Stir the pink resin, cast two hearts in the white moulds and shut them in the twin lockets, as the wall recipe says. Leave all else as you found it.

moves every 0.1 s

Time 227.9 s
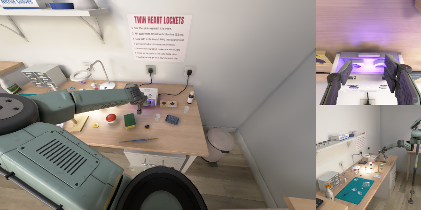C545 R477629385506579561400500510062e425543281 E504545

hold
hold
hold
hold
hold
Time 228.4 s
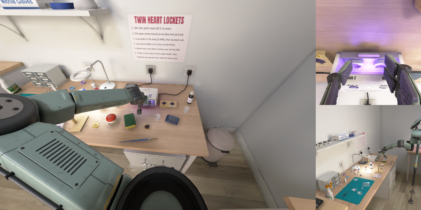C545 R477629385506579561400500510062e425543281 E504545

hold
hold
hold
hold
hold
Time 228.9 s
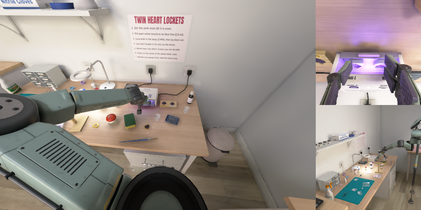C545 R477629385506579561400500510062e425543281 E504545

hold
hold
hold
R500506504500500500496e496514503
R500513508e492527507
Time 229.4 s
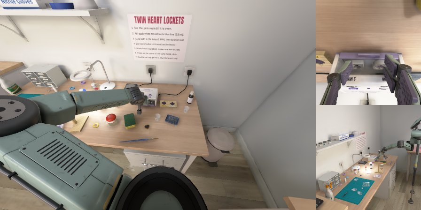C545 R477631386506579561400500510060e424545281 E504545

R500517509e494527509
R500515508e498517509
R501509505e500508506
Re500504503
hold
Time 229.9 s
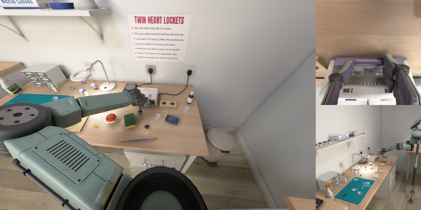C545 R477636388506579561400500510058e423553284 E504545

hold
R499501500500499501487
hold
hold
R499502501
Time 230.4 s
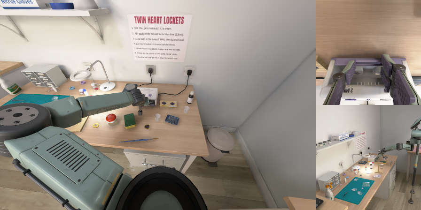C545 R477635388506579562400500509049e423553284 E504545

hold
hold
R500502500500500500493
R500502500500500500504
hold
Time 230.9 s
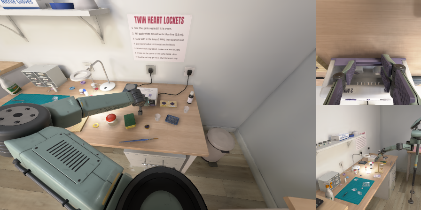C545 R477635388506579562400500509049e423553284 E504545

hold
hold
hold
R499502492
R498502483
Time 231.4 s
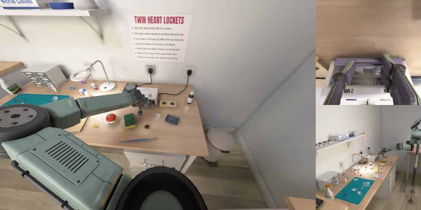C545 R477635387506578562400500509049e422553283 E504545

R498502477
R498502477
R498502477
R498502477
R498502478
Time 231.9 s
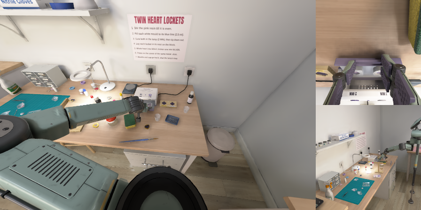C545 R476635375505578562400500509049e419552274 E504545

R498502480
R499502487
hold
hold
hold
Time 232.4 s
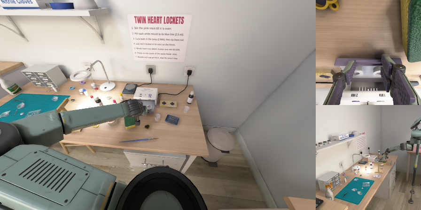C545 R476636370506578562400500509049e418551270 E504545

hold
R500501500499500500510
R500501500499500500507
hold
R500501500
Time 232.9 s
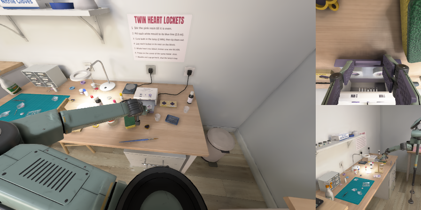C545 R475636370506579561400500509056e418551270 E504545

hold
hold
R500490500e499501496
R503481502e499502496
R512481511498500500500e503502512
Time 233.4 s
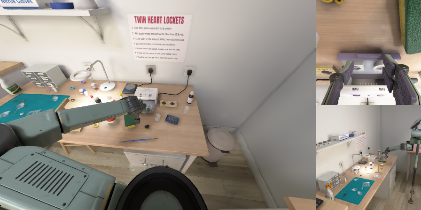C545 R476631371505579561400500509057e418551269 E504545

R520487520495500500500e506509529
R522493522495500501500e508509534
R517497516496500500500
R509498509
hold
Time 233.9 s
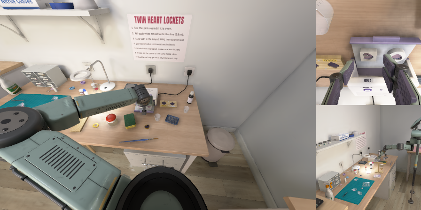C545 R485628379505583555400500509057e421553282 E504545

R500500500
R500500500
hold
hold
hold
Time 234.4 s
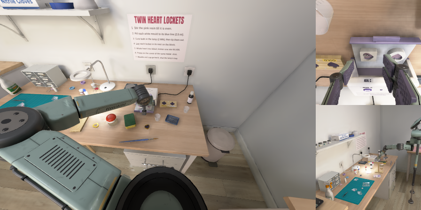C545 R485628379505583556400500509057e421554282 E504545

R501507505500499501490
R501514510500498501500
R501517511
R500514508
R501508504
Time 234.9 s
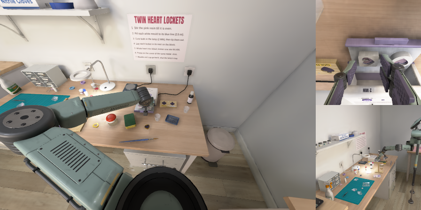C545 R485634383504583556400499508047e422557286 E504545

hold
hold
R500500500
R500500500500499500486
hold
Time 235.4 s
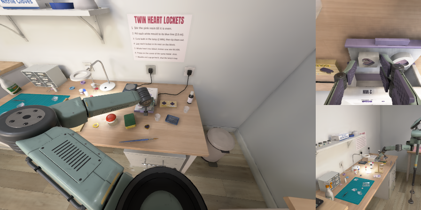C545 R485635383503583556400499507044e423558287 E504545

hold
hold
hold
hold
R500500500500501499493
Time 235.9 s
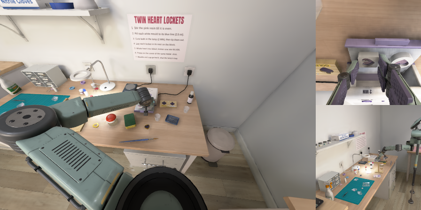C545 R485635383503583556400499507037e423558287 E504545

R500500500500501499504
R500500501500500500500
hold
hold
hold
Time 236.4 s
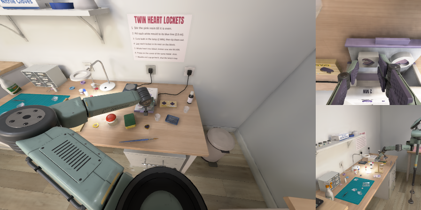C545 R485635383504583556400500507037e423558287 E504545

hold
R499488494
R501476487499499500500
R508469480492498500500e506475495
R520472476483496499500e509487510
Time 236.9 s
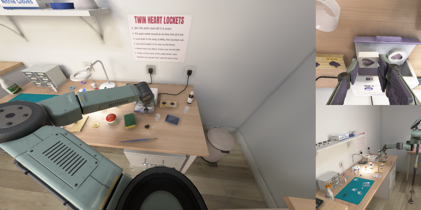C545 R487625377503587550400500505037e423552284 E504545

R530482470474495499500e517492527
R537492464467494499500e525493539
R540497462465493499500e531493543
R541498461465492498500
R541498461464493497500
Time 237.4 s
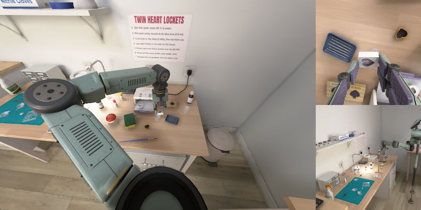C545 R506621358502600494400502491037e435548301 E504545

R540499461464493496500
R539500461465493495500
R539501461466493494500e522520528
R538501461466492494500e519524524
R537503463467492494500e516530521
